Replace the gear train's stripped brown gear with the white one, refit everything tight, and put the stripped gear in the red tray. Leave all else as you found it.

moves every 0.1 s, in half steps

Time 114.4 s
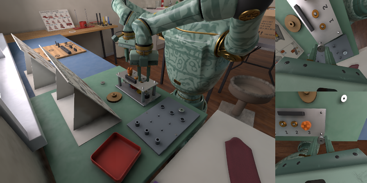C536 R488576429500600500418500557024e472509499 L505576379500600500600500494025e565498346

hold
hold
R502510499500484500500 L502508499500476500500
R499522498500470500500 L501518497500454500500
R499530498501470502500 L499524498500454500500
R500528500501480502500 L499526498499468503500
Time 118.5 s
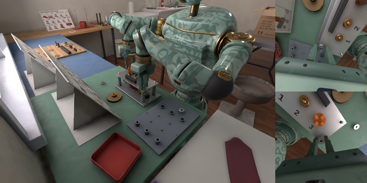C536 R488586429500600501402500479023e464532497 L505586379500600500565500576025e557553334

hold
R500500500500500500500
hold
hold
hold
R500500500500452500510 L499500498500452500510
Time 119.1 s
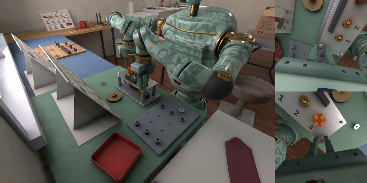C536 R488586429500600501403500477023e464532497 L505586379500600500563500577025e557553334

R500502500500402500500 L499500498500404500508
R500502500501378502500 L499500498498382501500
R500498500501376502500 L500498500499382503500
R501498502500374500500 L503498501501382502500e508462494
R500500500500378500500 L503498501501382502500
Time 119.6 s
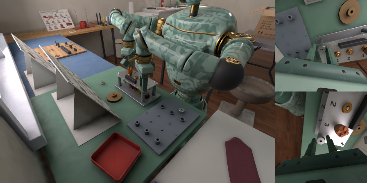C536 R488586429500600500465500406033e465527498 L505586379500600500475500597033e559542332

R500500500500376500500 L501498502500380500500
R503498501501378502500 L501498502500382500500
R503498501501376502500 L503498501502382499500
R500498500501378502500 L502498499501384502500
R500498500502376499500 L500498500501382502500
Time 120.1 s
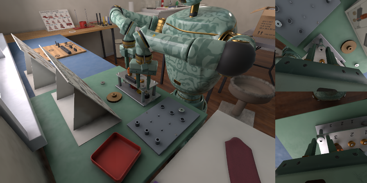C536 R488586429500600500576500435033e466523498 L505586379500600500401500513033e560530332

R501498502502376499500e507478496 L501498502500382500500
R503500501500376500500 L503500501500382500500
R500498500500376500500 L503500501500382500500
R501498502500376500500 L503498501500382500500
R500498500500376500500 L500498500501380502500
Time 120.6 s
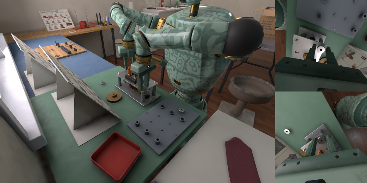C536 R488586429500600500595500531033e468519498 L505586379500600499433500425033e561519335

R503500501500378500500 L500498500501382502500
R502500499501376502500 L501498502500382500500
R500498500501376502500 L501498502500382500500
R501498502500376500500 L503500501500380500500
R501500502502376499500 L503500501501380502500
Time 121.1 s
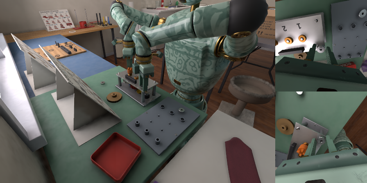C536 R488586429500600500514500599033e469517497 L505586379500600499534499406033e562507341

R501500502503376501500 L502498499501390502500e503478514
R500498500501376502500 L500498500500430500500
R502498499500392500487 L500500500500482500487
R502498499500476500500e503494496 L501498502500546500500
R501500502500568500500 L503498501500596500500
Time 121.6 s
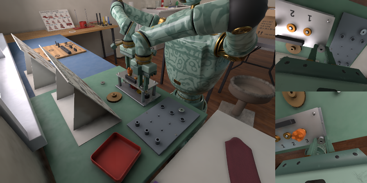C536 R488586429500600500442500581025e469515497 L505586379500600500560500420025e562505343

R501498502500614500500 L502498499500620500500
R503498501500624500493 L502498499500624500493
R502498499498624501504 L502498499500624500504
R502498499497624499500e498506501 L502498499500624500500
R502498499497624499500 L502498499499624498500
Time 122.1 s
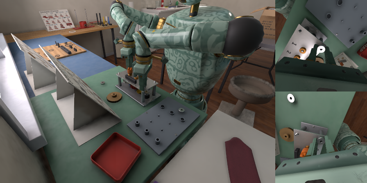C536 R488586429500600501547499588025e469517497 L505586379500600500454500411025e561518336

R502500499498622501500 L502498499499622498500
R502500499498622501500 L502498499500622500500
R501500497498624501500 L501498497500624500500
R501500497498624501500 L501496497500624500500
R501498497496624502500 L501496497500624500500
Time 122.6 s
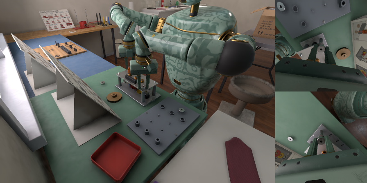C536 R488586430500600501600500496025e467520497 L505586379500600500400500502025e560530333

R501498497496626502500 L501496497500624500500
R498500496498624501500e496510502 L501496497498622501500
R498500496498624501500 L501496497498624501500
R498500496498624501500 L501496497500624500500
R496498497498624501500 L501496497500622500500
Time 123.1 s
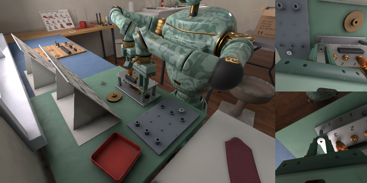C536 R489586429501600501540500408025e466524498 L505586379501600500459500591025e558542332

R497498499498624501500 L501496497500624500500
R497498499498622501500 L501496497500622500500
R497500499498624501500 L500496496500622500500
R497500499498624501500e497514499 L500496496498624501500e496532506
R497500499498624501500 L498498496498624501500e497518504
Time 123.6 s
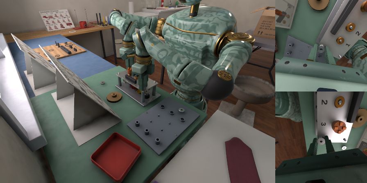C536 R489587429500600500435500424025e465528498 L505586379500600500564500577025e557552334

R498500501498624501500 L499498498498624501500
R498500501500616500500 L498498496498614501500
R498500501500574500500 L500498496498572501500
L500498496498530501500
hold
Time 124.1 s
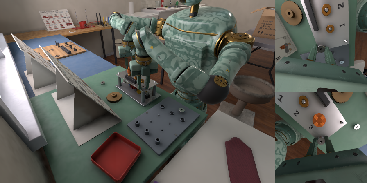C536 R488587429500600500402500480025e464532497 L505586379500600500598500521025e556557335

R498500501501500502500
hold
hold
R500500500500500500500 L500500500500500500500
hold
hold
hold
R500500500500500500500 L500500500500500500500
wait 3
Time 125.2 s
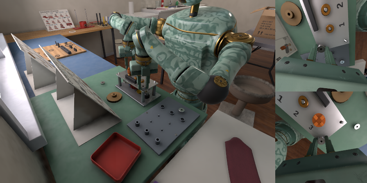C536 R488587429500600500402500481025e464532497 L505586379500600500598500519025e556557335

R500500500500492500510 L500500500500490500510
R500500500501450502508 L500498500500446500508
R500498500501404502500 L500498500500402500500
R501496502500380500500 L503496501501382502500
R501498502500376500500 L503496501501378502500e508458489
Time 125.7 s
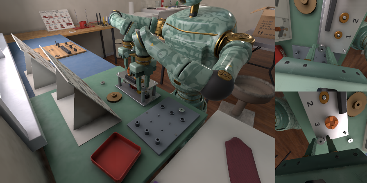C536 R488587429500600500428500431033e465529498 L505586379500600500572500570033e557551333

R501500502501376502500 L501498502500380500500
R502500499501376502500 L501500502500380500500
R502498499501378502500 L501498502500380500500
R503498501502376499500 L503498501501378502500
R501498502502376499500 L503498501501378502500
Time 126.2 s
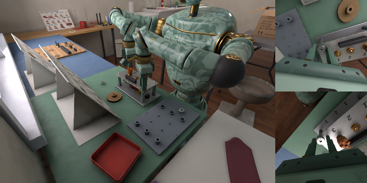C536 R488587429500600500531500405033e466525497 L505586379500600500469500595033e559539332

R500498500500378500500 L503498501501380502500
R500498500500378500500e505480502 L501498502500380500500
R501498502501376502500 L501498502500380500500
R503498501501376502500 L501498502500378500500
R503498501500378500500 L502498499501380502500
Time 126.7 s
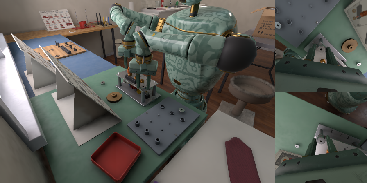C536 R488587429500600501599501486033e467520497 L505586379500600499401500516033e560527333

R500500500500376500500 L500498500501378502500
R500498500500376500500 L501498502500380500500
R501498502500376500500 L501498502502378499500
R501498502503378501500 L503500501500380500500
R502500499501378502500 L502500499500380500500
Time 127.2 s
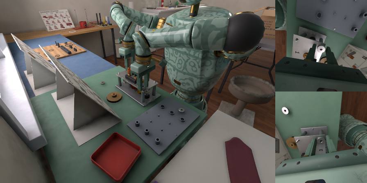C536 R488587429500600500565500576033e468518497 L505586379500600500433500426033e561515337

R502498499500376500500 L503498501500380500500
R501500502502376499500 L501498502501378502500
R501498502503378501500 L501498502500380500500
R502498499501378502500e505484497 L503498501500380500500e502470521
R500498500500392500487 L502498499498396501487e502488508
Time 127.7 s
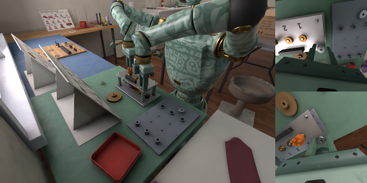C536 R488586429500600500460499591033e469515497 L505586379500600500535500406033e562504343

R501500502500476500500 L502500499500478500500
R502498499500566500500 L500498500500566500500
R502498499500614500500 L500498500500614500500
R502498499500622500495 L500498500500624500500
R502498499497624499500 L500498500500626500495
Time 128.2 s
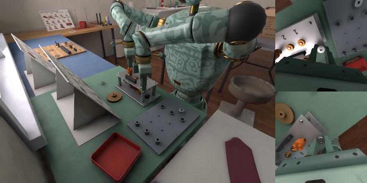C536 R488587429500600501492499600023e469516497 L505586379500600499501499400024e561513338

R502498499497626499500e498506501 L500498500502626499500
R502498499498626501500 L500498500502624499500
R502498499498624501500 L501498502501622502500
R502498499498624501500 L501498502501624502500
R501498497498624501500 L501498502500622500500
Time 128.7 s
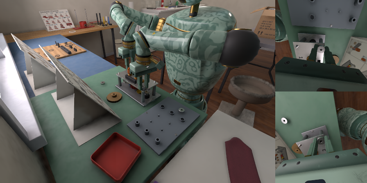C536 R488587429500600501581499559023e468518497 L505586379500600499415500447024e561525333

R501498497496622502500 L501498502500622500500
R501498497496622502500 L501498502500622500500
R501498497496624502500 L501498502500624500500
R499498498496624502500 L501498502500622500500
R499498498498624501500e496512502 L501498502499624498500
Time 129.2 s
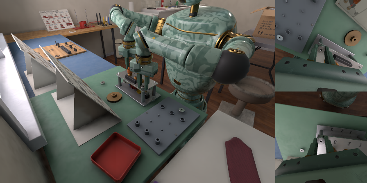C536 R488587429500600501589500454023e467523498 L505586379500600499415500552024e559537332

R499498498498624501500 L503498501499624498500
R499498498498624501500 L503498501500622500500
R499498498498626501500 L503498501500624500500
R499498498498626501500 L502498499499624498500
R499498498498624501500e496514502 L502498499499622498500
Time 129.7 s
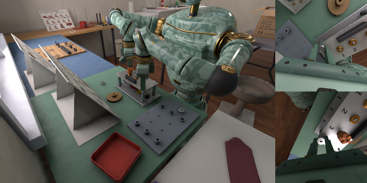C536 R488587429501600501485501401023e465527497 L505586379500600500522500598024e558548333

R499498498498624501500 L502498499499622498500
R500498500498624501500 L502498499500624500500e497518504
R500498500498624501500 L501498497500624500500
R500498500498616501500 L501498497498616501500
R500498500498574501500 L501498497498572501500
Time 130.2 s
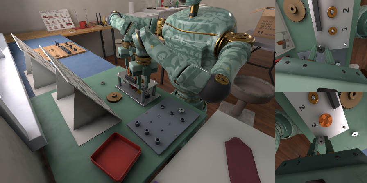C536 R488587429501600501409501460023e464532497 L505586379500600500594500534024e556556335

L501498497498528501500
hold
hold
L502500499500500500500
hold
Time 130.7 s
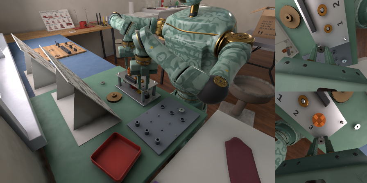C536 R488587429500600500402501480023e464532497 L505586380500600500599500511024e556557335

hold
hold
L500500500500500500500
hold
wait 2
R500498500501492502510 L502498499500488500510
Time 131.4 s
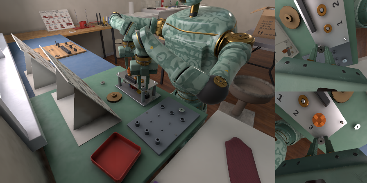C536 R488587429500600500402501480026e464532497 L505586380500600500599500511024e556557335

R500498500501452502500 L502498499498446501500
R500500500500406500500 L501498497500400500500
R503500501500382500500 L500498500500378500500
R501498502500376500500 L501498502500376500500e506458490
R503498501500374500500 L503498501501376502500
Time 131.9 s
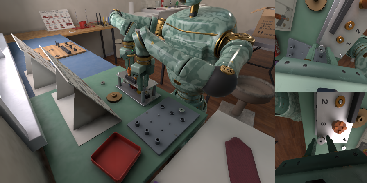C536 R488587429500600500455501411033e465529498 L505586379500600500551500586034e557548333

R500498500501376502500 L503498501501378502500
R502498499501378502500 L501498502501378502500
R500498500500378500500 L501498502500378500500
R501498502500378500500 L503498501500378500500
R501498502500376500500 L502498499500376500500
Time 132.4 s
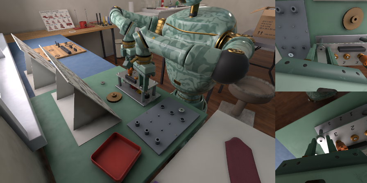C536 R488587429500600500560500420033e466524498 L505586379500600499445501584034e559536332

R503498501501376502500e506478499 L500498500501376502500
R500500500501376502500 L500498500501376502500
R502500499500376500500 L503498501501378502500
R502498499502376499500 L503500501500378500500
R500498500500378500500 L501498502500378500500
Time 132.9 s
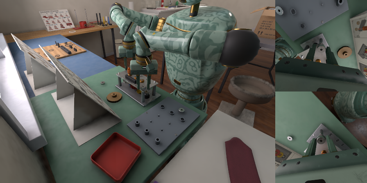C536 R488587429500600501598500520033e467520497 L505587379500600499401500487034e561524334

R501498502500376500500 L501498502500376500500
R501498502501376502500 L501498502500376500500
R503498501501376502500 L501498502501376502500
R503500501502376499500 L502498499501378502500
R500498500502376499500 L503498501500378500500
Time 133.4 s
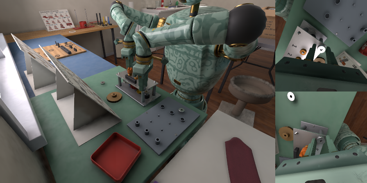C536 R488587429500600501525499597033e468517497 L505586379500600500468500405034e561512338

R500498500500378500500 L503498501500378500500
R501498502500376500500 L501498502500376500500
R501500502501376502500e506484499 L503498501501376502500e503472519
R500500500501392502487 L500498500501392502487e502494504
R502498499500476500500 L502500499500476500500
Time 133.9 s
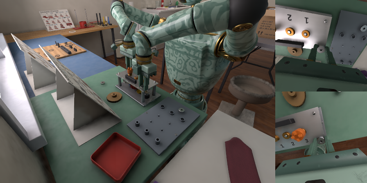C536 R488587429500600500432500573025e469514497 L505586379500600500564500423025e562504344

R502498499500566500500 L500500500500568500500
R502498499500614500500 L500500500500616500500
R502498499500622500493 L500500500500624500493
R502498499497626499504 L498500501500626500504
R502498499497626499500 L499498503500626500500
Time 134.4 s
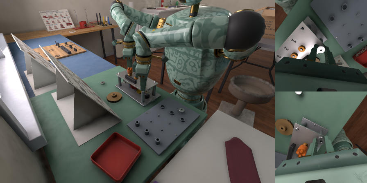C536 R488587429500600501526499597024e468517497 L505586379500600499468499405025e561515337

R502498499497624499500e498506501 L499498503500626500500
R502498499498624501500 L499498503502626499500
R501498497498624501500 L499498503502626499500
R501498497498626501500 L499498503502626499500
R501498497496626502500 L500498504503626501500
